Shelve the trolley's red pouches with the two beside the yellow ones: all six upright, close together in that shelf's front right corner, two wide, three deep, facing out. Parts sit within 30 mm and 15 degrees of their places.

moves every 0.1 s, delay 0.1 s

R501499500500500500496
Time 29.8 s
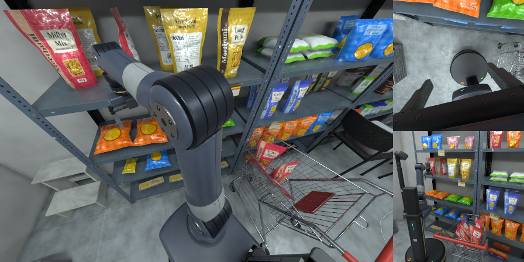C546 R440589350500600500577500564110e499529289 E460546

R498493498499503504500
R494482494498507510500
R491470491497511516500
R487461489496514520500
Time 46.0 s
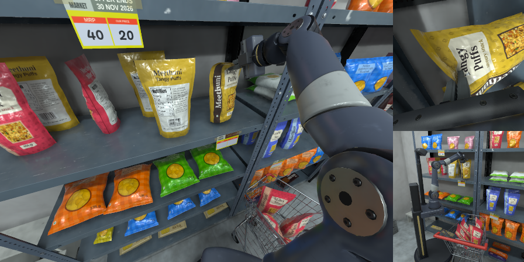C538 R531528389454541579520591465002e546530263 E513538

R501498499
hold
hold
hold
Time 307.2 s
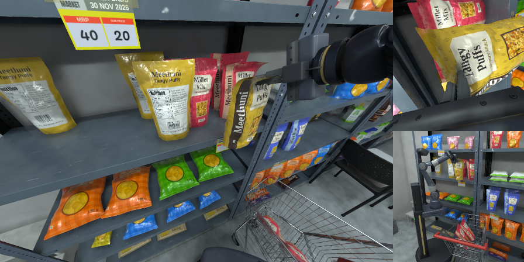C538 R543528342455541579521591465002e536535225 E513538

hold
hold
hold
hold
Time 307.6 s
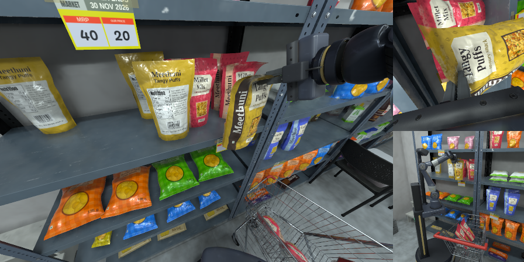C538 R543528342455541579521591465002e536535225 E513538

hold
hold
hold
hold
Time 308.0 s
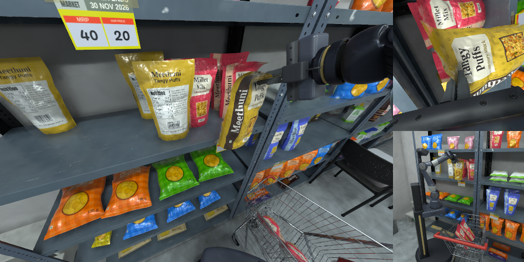C538 R543528342455541579521591465002e536535225 E513538

hold
hold
hold
hold
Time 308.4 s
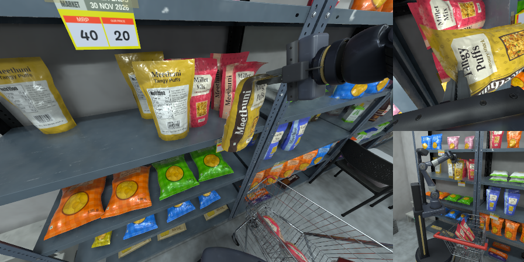C538 R543528342455541579521591465002e536535225 E513538

hold
hold
hold
hold
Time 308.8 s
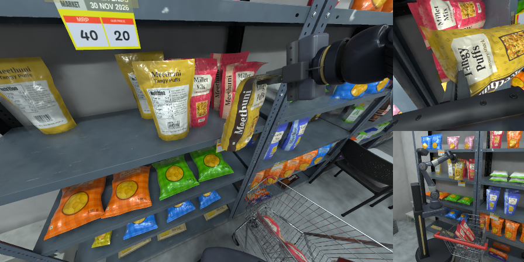C538 R543528342455541579521591465002e536535225 E513538

hold
hold
hold
hold
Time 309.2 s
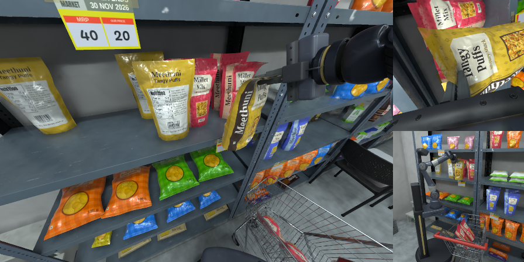C538 R543528342455541579521591465002e536535225 E513538

hold
hold
hold
hold
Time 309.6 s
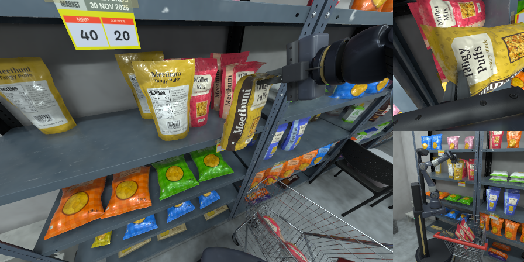C538 R543528342455541579521591465002e536535225 E513538

hold
hold
hold
hold
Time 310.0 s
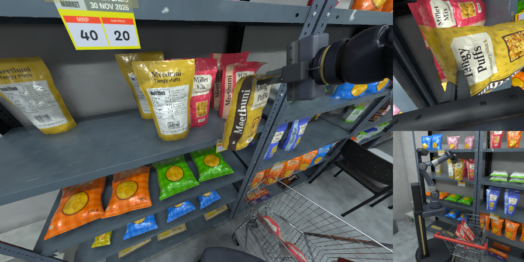C538 R543528342455541579521591465002e536535225 E513538

hold
hold
hold
hold
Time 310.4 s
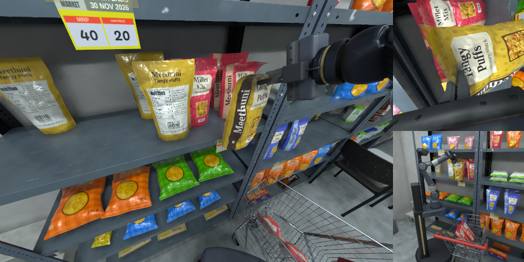C538 R543528342455541579521591465002e536535225 E513538

hold
hold
hold
hold
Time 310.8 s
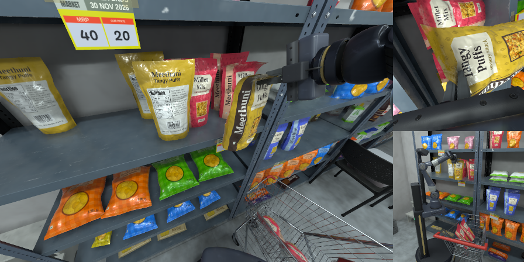C538 R543528342455541579521591465002e536535225 E513538

hold
hold
hold
hold
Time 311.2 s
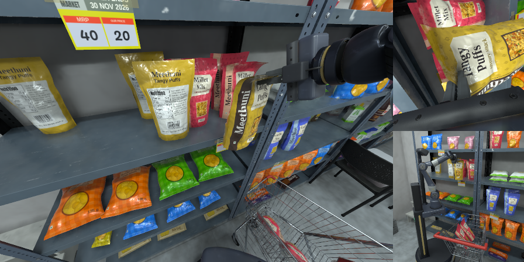C538 R543528342455541579521591465002e536535225 E513538

hold
hold
hold
hold
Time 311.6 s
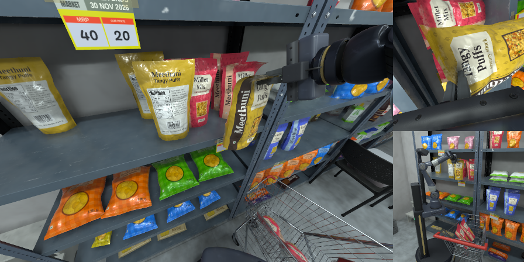C538 R543528342455541579521591465002e536535225 E513538

hold
hold
hold
hold
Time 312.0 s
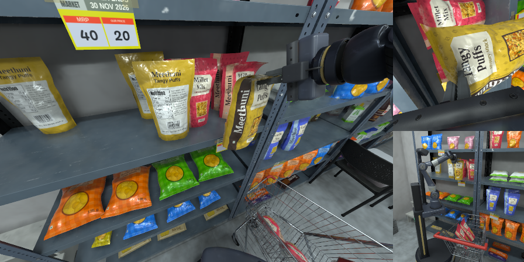C538 R543528342455541579520591465002e536535225 E513538

hold
hold
hold
hold
